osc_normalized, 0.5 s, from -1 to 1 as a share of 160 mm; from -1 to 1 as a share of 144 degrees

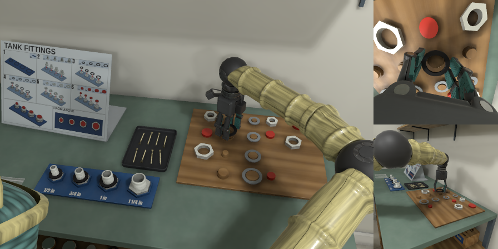R 854 -270 49, 0 1 -100, 86 -51 0, 59. Base. Camera -39 -262 869, 73 11 -67, 14 -99 -1

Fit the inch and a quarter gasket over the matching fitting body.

[0.000, -0.002, 0.063, 0.000, 0.000, 0.000, -0.04, 0.000, 0.000, 0.000]
